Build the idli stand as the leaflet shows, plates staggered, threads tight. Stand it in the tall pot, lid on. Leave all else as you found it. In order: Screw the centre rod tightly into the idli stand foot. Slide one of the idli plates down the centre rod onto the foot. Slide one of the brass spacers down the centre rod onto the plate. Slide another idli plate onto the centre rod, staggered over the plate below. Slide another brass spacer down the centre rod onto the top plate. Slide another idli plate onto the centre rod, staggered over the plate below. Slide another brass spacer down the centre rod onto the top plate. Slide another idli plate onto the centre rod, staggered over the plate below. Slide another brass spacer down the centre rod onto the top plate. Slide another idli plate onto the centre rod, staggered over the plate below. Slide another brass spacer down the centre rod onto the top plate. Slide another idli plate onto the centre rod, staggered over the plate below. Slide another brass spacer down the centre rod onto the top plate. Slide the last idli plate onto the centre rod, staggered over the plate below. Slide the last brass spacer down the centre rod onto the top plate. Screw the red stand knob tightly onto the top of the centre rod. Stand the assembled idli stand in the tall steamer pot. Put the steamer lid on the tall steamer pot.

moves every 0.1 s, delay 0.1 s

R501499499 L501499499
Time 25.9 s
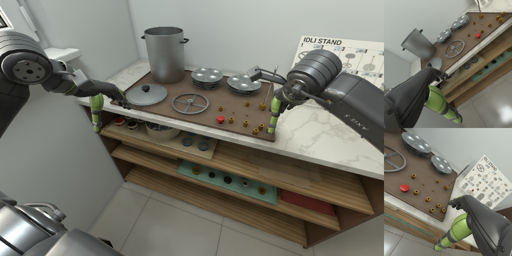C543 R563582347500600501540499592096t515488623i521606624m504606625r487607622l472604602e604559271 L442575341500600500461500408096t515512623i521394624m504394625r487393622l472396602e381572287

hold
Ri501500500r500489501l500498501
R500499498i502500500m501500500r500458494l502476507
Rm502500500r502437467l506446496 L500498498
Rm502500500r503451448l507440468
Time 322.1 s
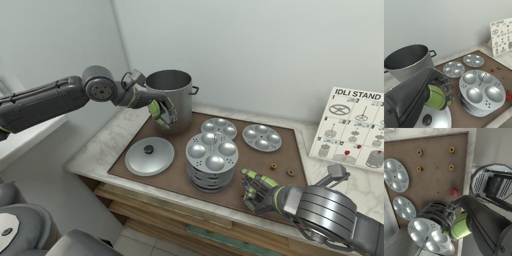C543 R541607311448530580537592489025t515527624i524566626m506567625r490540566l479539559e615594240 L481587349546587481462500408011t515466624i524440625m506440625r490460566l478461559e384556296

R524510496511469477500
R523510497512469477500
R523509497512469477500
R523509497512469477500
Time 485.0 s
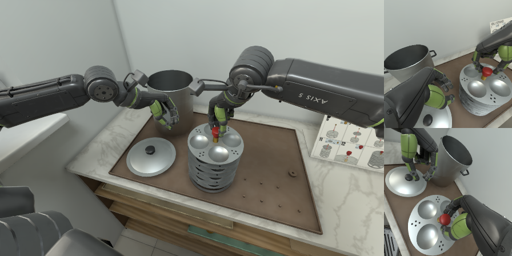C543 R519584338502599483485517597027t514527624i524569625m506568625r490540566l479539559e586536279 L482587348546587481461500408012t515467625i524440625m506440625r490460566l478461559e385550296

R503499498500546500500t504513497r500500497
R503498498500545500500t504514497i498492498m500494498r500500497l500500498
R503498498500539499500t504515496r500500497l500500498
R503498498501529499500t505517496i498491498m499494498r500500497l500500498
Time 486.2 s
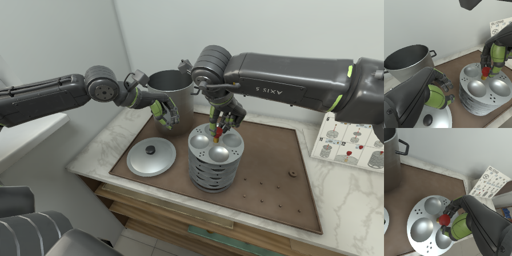C543 R520584338487599489577517561025t514526624i525566625m506565625r490541557l478541551e570529283 L483587348546587481461500408012t515467625i524440625m506440625r490460566l478461559e385550296

R503498497500542500500
R503499497500539500500
R503498496500531500500
R503498496500518500500t507521494i497490497m500495498
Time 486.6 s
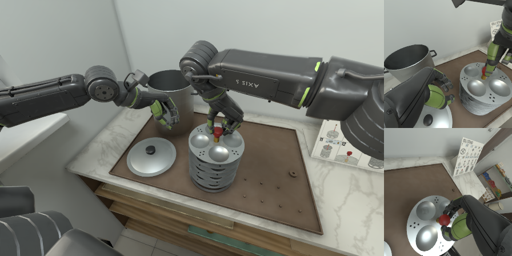C543 R520584338483598498598517511024t513526624i525566625m506565625r490543556l478541551e562531285 L483587348546587481461500408012t515467625i524440625m506440625r490460566l478461559e386550296

hold
hold
hold
R499499497t507520494i497488496
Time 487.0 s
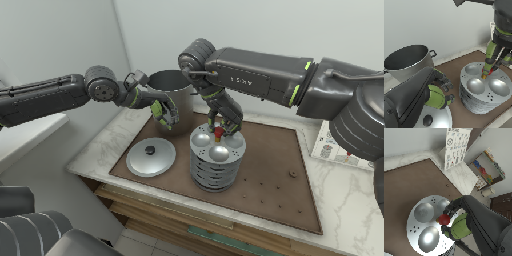C543 R521584337483599501598517495024t514527624i525567626m506565625r490543556l478541551e559531285 L483587348546587481461500408012t515467625i524440625m506440625r490460566l478461559e385550296

hold
Rt505517495
Rt502508498i499494499m500497499
Rt500499500i500501500m500501500
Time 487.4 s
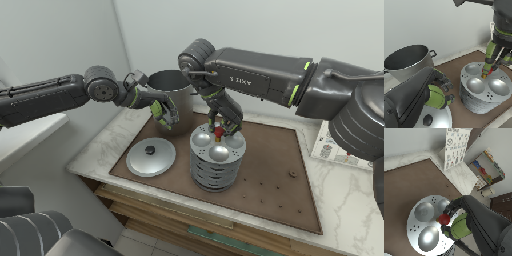C543 R521584338483599501598517495024t515527624i525568626m506566625r490543556l478541551e559532285 L483587348546587481461500408012t515467625i524440625m506440625r490460566l478461559e385550296

Rt500497500i500503500m500503500
Rt500496500i500504500m500505500
Rt500491500i499508500m500509500r500499502l500499502
Rt500493500r500498506l501498505
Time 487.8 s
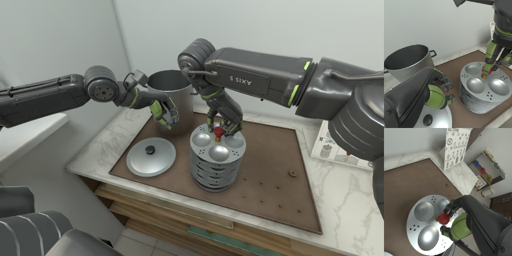C543 R520584338483599501598517495033t515523624i525573626m506570625r490543556l478541551e559532286 L483587348546587481461500408012t515467625i524440625m506440625r490460566l478461559e385550296

Ri499503499r500499505l500499504
hold
Ri500499500r500500502l500500502
Rr500500502
R500499498500492500500r500500502
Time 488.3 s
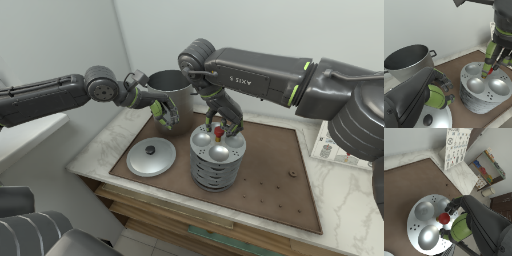C543 R520584338483598501598517495044t515518624i524577625m506576625r490541562l478540556e559532286 L483587348546587481461500408012t515467625i524440625m506440625r490460566l478461559e385550296

R500499499500482500500r500500502l501500502
R500499498507473500500r500500502
R501499497516467501500
R503499496521463503500r500499501l500500501e549498488
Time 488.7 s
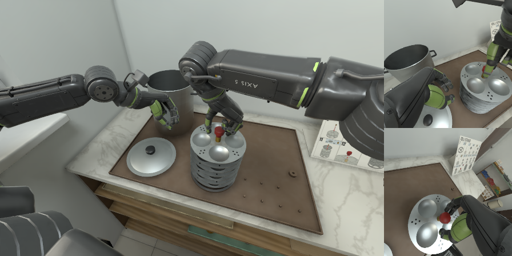C543 R520585338483599501596517521044t515517624i524577626m506576625r490541564l479540558e564530284 L483587348546587481461500408012t515467625i524440625m506440625r490460566l478461559e385550296

R504500495522461507500r500499501e559513485
R503501495522463511500e561522481
R503501496521470514500e556524477
R502500497516480513500
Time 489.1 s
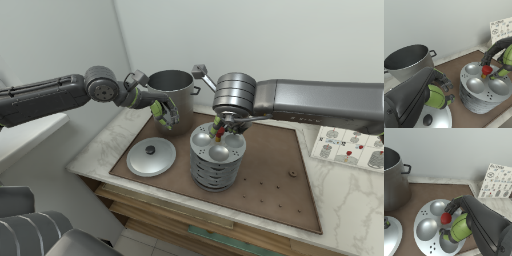C543 R520585338468593520568508573044t515517624i524577626m506576625r490540566l478539559e588533278 L483587348546587481461500408012t515467625i524440625m506440625r490460566l478461559e385550296

R501500497508491507500
hold
hold
hold
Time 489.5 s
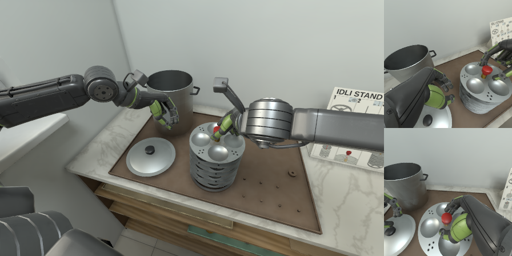C543 R520584337454585526552502585044t515517624i524577626m506576625r490540566l478539559e599539272 L482587348546587481461500408012t515467625i524440625m506440625r490460566l478461559e384550296

L507497499500502497500t500496499i500501500m500501500
Rm501500501 L514495499499505493500t501490497i499504499m500504498r500500499l501500499
L521494499499509488500t500495499i500502500m500502499r500499500l501500500
L526493499499511485500t500493498i499503499m500504499r500500498l500500499
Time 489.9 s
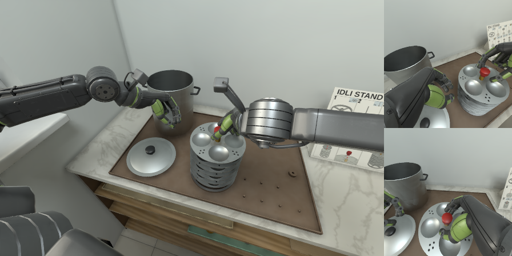C543 R520584337454585526552503585044t515517624i524577626m506577625r490540566l478539559e599539272 L485586349550584478458501409006t516463624i523441625m506441625r490460566l478461559e385550297

L526493500499510485500t501490496i499505498m500505498r500500497l500500497
L524495499499509487500t499505501i500499500m500499501r500500501l500500501
L521502495499506492500e510495512
L518508491500503496500r500500502l500500502e509495510
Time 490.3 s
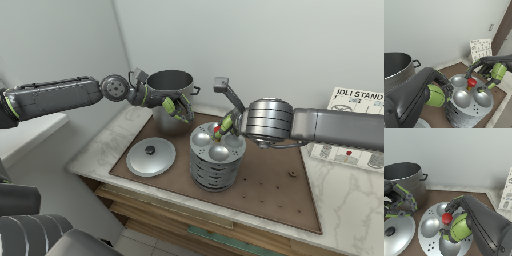C543 R520585337454585526552503585044t515517624i524577626m507577626r490540566l478539559e599539272 L497583349562572468445511417000t516456622i523444624m506445624r490460564l479461557e389549303

L514508491i501499501e506498507
L509506493m500499500
Rm499500499 L504502495
R500499499
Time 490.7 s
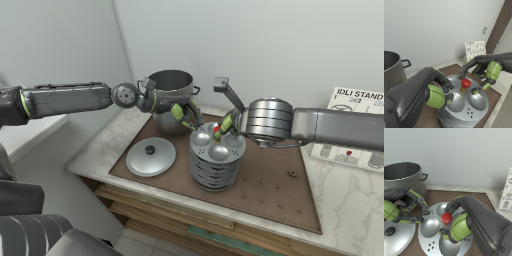C543 R520584337454585526552503585044t515517624i524577626m507577626r490540566l478539559e599539272 L503587346564570467444513418007t515464624i524441626m506442625r490460566l478461559e392547306

hold
L501499499
L501499499
hold
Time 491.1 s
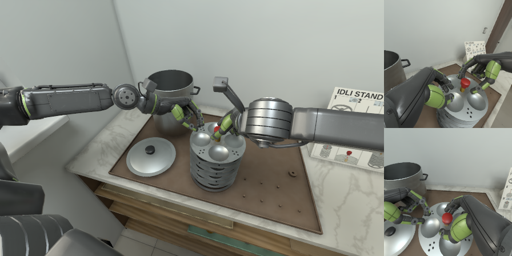C543 R520584337454585526552503585044t515517624i524577626m506577625r490540566l478539559e599539272 L503587346564570467444513418008t515464624i524441626m506442625r490460566l478461559e392547306

Rt500505500i500494500m500496500 L500500499
R503500500 L499505501
R505500501i500494500m500499500 L499510503
R504500500t500504500i499500500m500502500 L499512503
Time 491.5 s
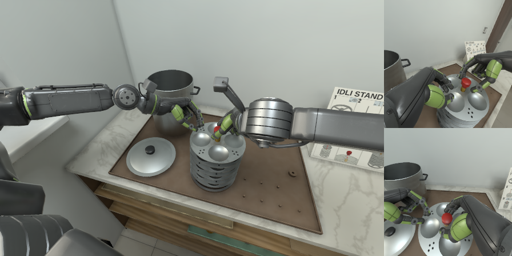C543 R520585338454585526552503585038t515521624i524573626m506574625r490540566l478539559e599539272 L503588346564570467444512418008t515464624i524441626m506442625r490460566l478461559e392548306

L500510502
Rt500503500 L500507500
Rt500504500i500501500 L500505499
L500503498
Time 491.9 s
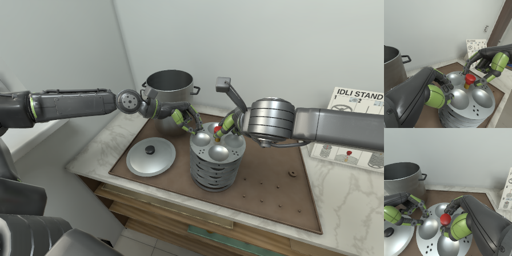C543 R521585338454585526552503585035t515525624i523572626m506576625r490540566l478539559e600539271 L502593348563570467444512418008t515464624i524441626m506442625r490460566l478461559e393549307

R500499499500502500500t500503500 L501503498
R500499498500510500500t500503500
R500499498500518500500t500502500i500497500m500499500
R499499498500524500500t502514496i499491498m500493498r500500499l500500499 L500502498499500500500m500499501
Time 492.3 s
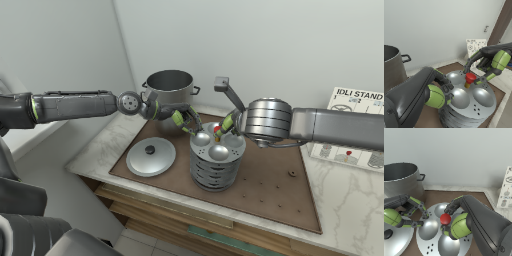C543 R521585338455585529558503581032t515527624i523573626m506576625r490540566l478539559e598539273 L502594348564570467444513418007t515464624i524441626m506442624r490460566l478461559e393550307

R499499498500527500500t503527490i499485496m500486496r500500497l501500497
R499498498501528499500t506536483i498481494m500483494
R500498498501528499500t507534485m500488496r500500497l501501497
R500498499500526500500t509534485i497478493m500487496r500500497e467496513 Lm500500501
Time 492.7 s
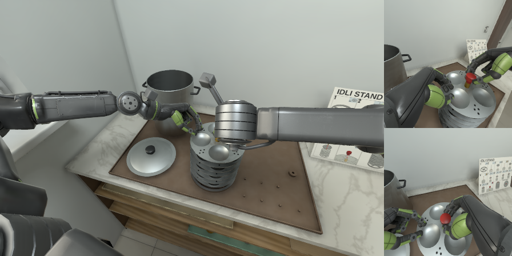C543 R521585338469585543584503554023t511532623i524570625m506569623r490540563l479540557e586537280 L502594348564569467444513418008t515464624i524441626m506441625r490460566l478461559e393550307

R501498499500523500500l500500498
R502498499501514499500m499486495r500500497l500500498e481495505
R503498499t511534484l500500498 Lm500501501
Rr500501497l500501498
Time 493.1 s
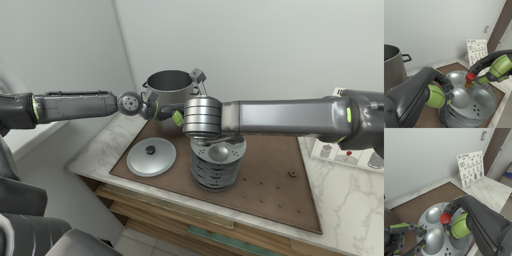C543 R521585338484585550596503526022t511532623i525570625m506569624r490540560l479540554e575535284 L502595348564569467444513418008t515464624i524441626m507441625r490460566l478461559e394550307

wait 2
Rt507523491i497486496m500492497l500500499
Rt502506498i499497499m500498499l500499500 Lm499500500
R504498500500501500500t500498500i500501500m500501500r500500501l500500501
Rt500497500i500504500m500504500
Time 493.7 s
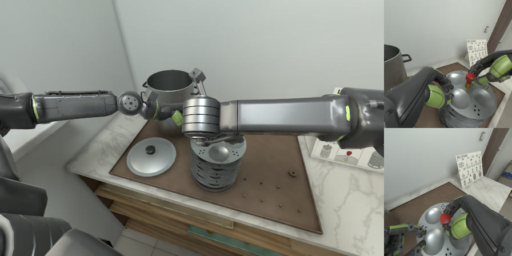C543 R521585338484585551597503526023t511531623i525570626m506568624r490541557l478541552e575535284 L502594348564569467444513418008t515464624i524441626m507442626r490460566l478461559e394550307

Rt501493500i500507500m500508501l500500501 Lm499499500
Rt503490500i500505500m500506501r500498503l501498503
Rt505490501i499502500m501502501r500498503
Rt503495501r500500506l500500502 Lm500499501
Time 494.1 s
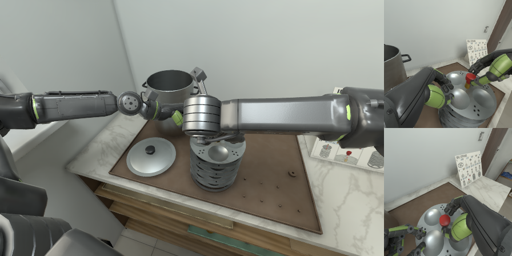C543 R521585338484585551597503525038t512522623i525576625m506575624r490540559l478540554e575535284 L502594348564569467444513418008t515464624i524441626m506442625r490460566l478461559e393550307

Rt501500501i499499500m500500501r500501504l500500502
Rr500501503
R500499498500498500500t500501500r500500502l500500502
R501499498500491500500l500500502
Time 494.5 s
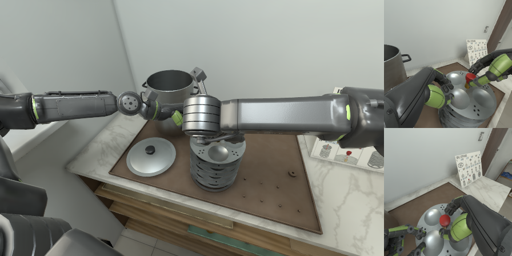C543 R521585338484585551597503525042t515518625i524575625m506575625r491540564l479539557e575535284 L502594348564569467444513418008t515464624i524441626m506442625r490460566l478461559e393550307

R503499499500481500500
R504500500500470501500
R504500501500464501500l500500501
R504499501500464500500
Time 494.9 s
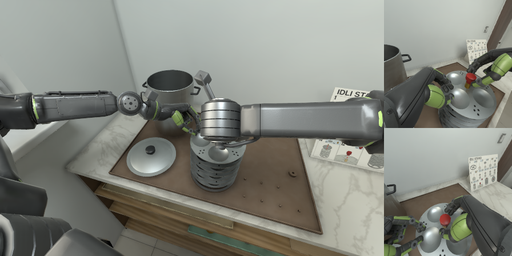C543 R521585338471585544586503551042t515518624i523575625m506575626r491540566l478539559e585535280 L502594348564569467444513418008t515464624i524441626m506442625r490460566l478461559e394550307

R502499501500469500500 Lm500499502
R501499500500479501500
R500498499501489501500 Lm500498502
R500498499
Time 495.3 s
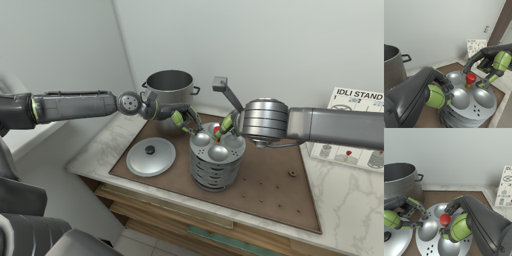C543 R521585338455585527556503583042t515518624i523575625m506575626r491540566l478539560e598538272 L502594348564569467444513418007t515464624i524441626m506443625r490460566l478461559e393550307

R501499499500499500500
Lm500498501
hold
Rt500505500i500495500m500494500
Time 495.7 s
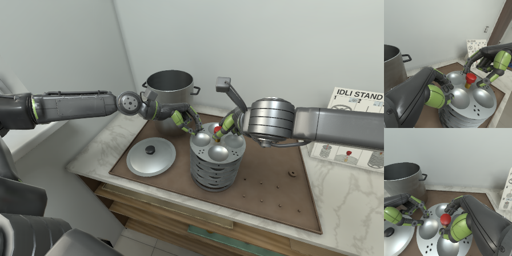C543 R521585338454585526552503585042t515518624i523575625m506575626r491540566l478539560e600538272 L502594348564569467444513418008t515464624i524441626m506442626r490460566l478461559e393550307

R501500499
R500501499t500505500i500495500m500494500
Rt500504500i500495500m500494500
Rt500504500i500495500m500499500
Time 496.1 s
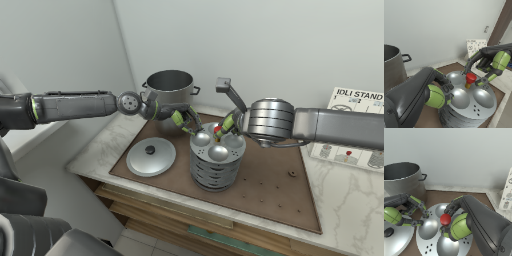C543 R521585338454585526552503585031t515523624i523570626m506569626r491540566l478539560e600538272 L502594348564569467444513418008t515464624i524441626m506442625r490460566l478461559e393550307

Rt500505500i500499500 Lm500498501
Rt500502499i500498499m500498499
R500499498t501516495i499490497m500490496r499500499l501500499
R500499498500503500500t503529489i498482495m500483493r500500497l501500497
R500499497500512500500t504536484i497478493m499479491r500500497
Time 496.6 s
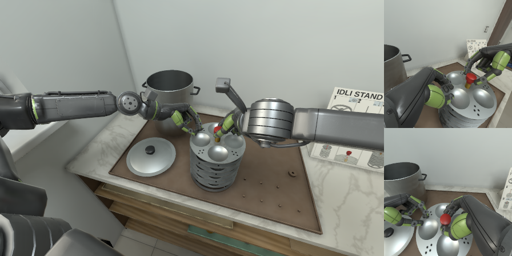C543 R521585338454585526553503585026t515527624i524568625m506568625r490540566l479539559e600538272 L502594348564569467444513418008t515464624i524441626m507442625r490460566l478461559e393550307

R499499497500520500500r500500497l501500497
R499499497500525500500t506535485r500500497 Lm499498501
R500499496500527500500r500500497l500500498
R499499496500527500500r500500497l500500498
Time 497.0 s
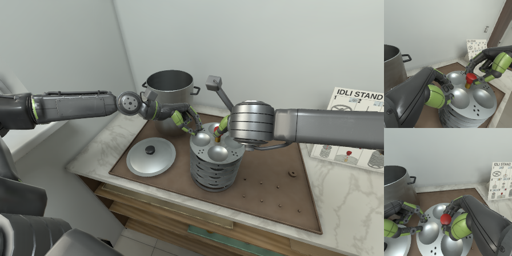C543 R521585338462585537573503568023t513529624i524567625m505567625r490540562l479539556e592536276 L502594348564569467444513418008t515464624i524441626m507441626r490460566l478461559e393550307

R499499497500527500500
R499499497500526500500m501482492r500501497l500501498 Lm500501500
R499498497500521499500
R500498498500511499500
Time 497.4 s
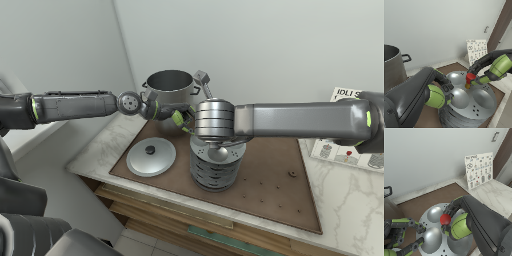C543 R521585338479585549594503534023t514528624i524567625m505566625r491540559l479540553e578536283 L502594348564569467444513418009t515464624i524441626m506440626r490460566l478461559e393550307

Rr499501499l500501499
R502498498 Lm499501500
Lm499502500
R502498498500501500500t505524492i498486496m499488496
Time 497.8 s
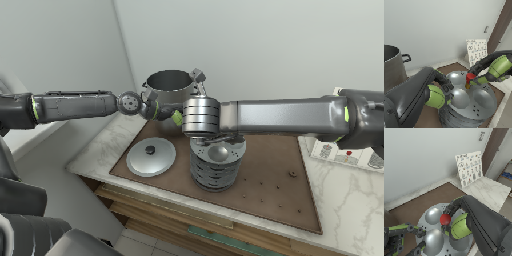C543 R521585338484585551597503525023t514528624i524567626m507566625r490541557l478541552e575536284 L502594348564569467444513418008t515464624i524441626m506441625r490460566l478461559e393550307

Rt501506499i499497499m500497499
Rt500499500i500502500m500501500
Rt500497500i500504500m500503500
R501499499t500494500i500506500m500506500r500500501l500499501
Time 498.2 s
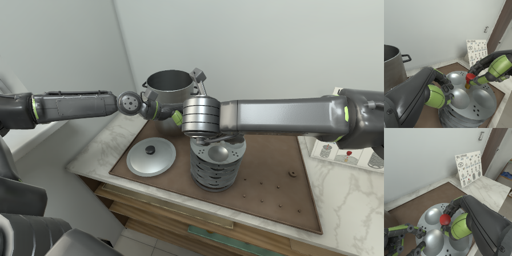C543 R521585338484585550597503524027t514526624i524568626m506567626r490541557l478541552e575536284 L502594348564569467444513418008t515464624i524441626m506441625r490460566l478461559e394550307

Rt501491500i499508500m500508500r500499504l501498503 Lm500501500
Rt501493500i499504500l501498506
Rt501497500m500502500r500499506
Rt501500500
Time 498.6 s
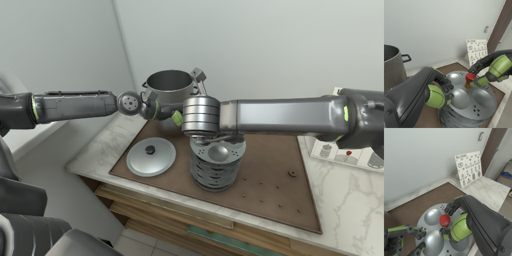C543 R521585338485585551597503524043t514518624i524576626m506575625r490540560l479539555e574536284 L502594348564569467444513418007t515464624i524441626m506442625r490460566l478461559e393550307

Rt501501500r500501503l500500502
Rr500500502
Rr500500502l500500501 Lm500500501
R501499498500497500500
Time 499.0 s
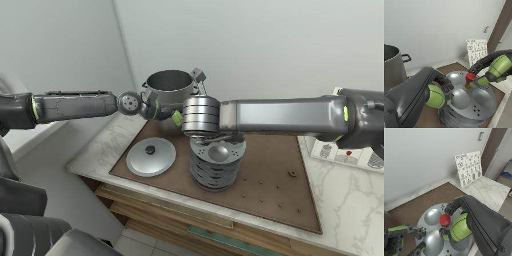C543 R521585338485585551597503524042t515518624i524575626m506575625r490540565l478539559e574536284 L502594348564569467444513418007t515464624i524441626m506442625r490460566l478461559e393550307

R501499499500491500500
R503499500500482501500
R504499500500470501500 Lm499500500
R504499500500463501500
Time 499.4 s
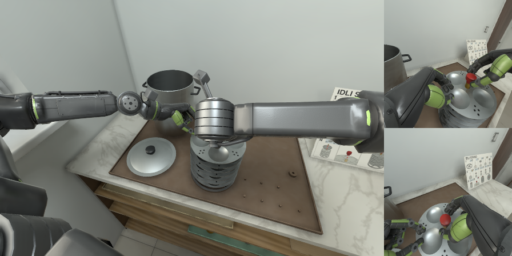C543 R521585338474585546590503544042t515518624i524575626m506575625r490540566l478539559e580535282 L502594348564569467444513418008t515464624i524441626m507442626r490460566l478461559e394550307

R504499500500464501500
R502499501501470500500
R501499501501479500500
R500499500500489500500 Lm500499501
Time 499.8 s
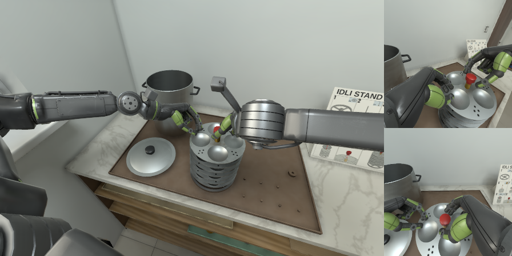C543 R521585338456585529558503581042t515518624i524575626m506575625r490540566l478539559e596538274 L502594348564569467444513418007t515464624i524441626m506442625r490460566l478461559e393550307

R500499499500496501500
hold
hold
R501499499500500500500t500502500i500497500m500497500
Rt500505500i500494500m500495500
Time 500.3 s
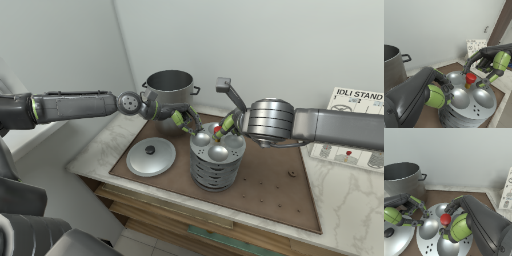C543 R521585338453585526553503585042t515518624i524575626m506575626r490540566l478539559e600539272 L502594348564569467444513418008t515464624i524441626m506442625r490460566l478461559e393550307

R500499499i500494500m500495500
Rt500504500i500494500m500494500
Rt500504500i500493500m500494500
Rt500504500i500499499m500500499
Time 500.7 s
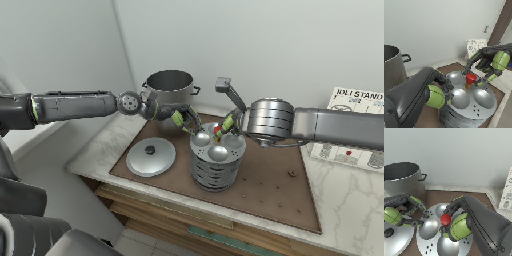C543 R521585338453585526553503585031t515523624i524569626m506569626r490540566l478539559e600539272 L502594348564569467444513418008t515464624i524441626m506442625r490460566l478461559e393550307

Rt500504500i500500499m500501499
R499499497500501500500t499500500i500496499m500498499
R500499497500509500500t501513497i499488498m500490498r500500499l501500499 Lm500499501
R500499497500518500500t503527490i498481495m499483494r500500497l501501498
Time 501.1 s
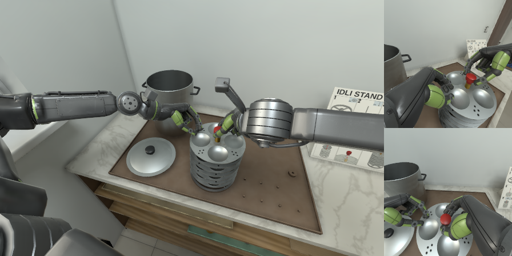C543 R521585338454585527555503583028t515526624i524568626m506569625r490540566l478539559e599539272 L502594348564569467444513418008t515464624i524441626m506442625r490460566l478461559e393550307

R498499496500524499500t504537484i497478492m499480491l501500497
R498498496500527499500r500500497l501500497
R499498496500528499500t507534485m499480491r500500497
R499498496500528500500i495479492m498479491r500500497l500500498
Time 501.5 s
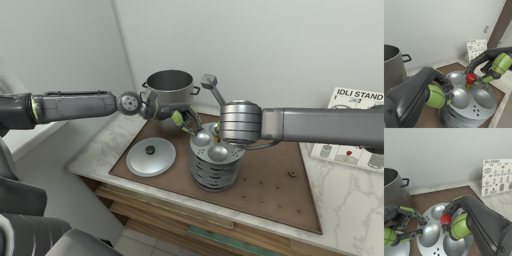C543 R521585338467585541581503559023t512529623i526566626m507568625r490540562l479539556e589536278 L502594348564569467444513418008t515464624i524441626m507441626r490460566l478461559e393550307

R499498496501527500500r500500497l500500498
R499498497501523499500
R500498497500514499500t509534485i496478492r500501497l500501498 Lm499501500
hold
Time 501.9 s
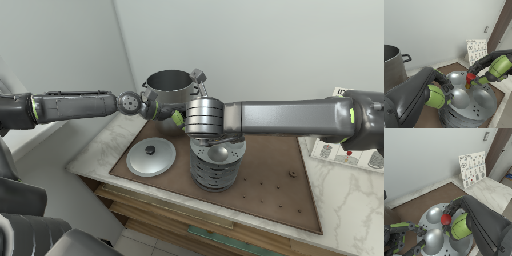C543 R521585338483585550596503527023t510530623i525567626m506568626r490540559l479539554e576536283 L502594348564569467444513418008t515464624i524441626m507441626r490460566l478461559e393550307

hold
Rt512533486i495477491r500501499l500501499
Rt509525491i495482494m500484494 Lm500501500
Rt503509498i498494499m500495499
Rt500499500i500501500m500501500r500499500l500499501
R502499498t500497500i501503500m499503500 Lm499502500
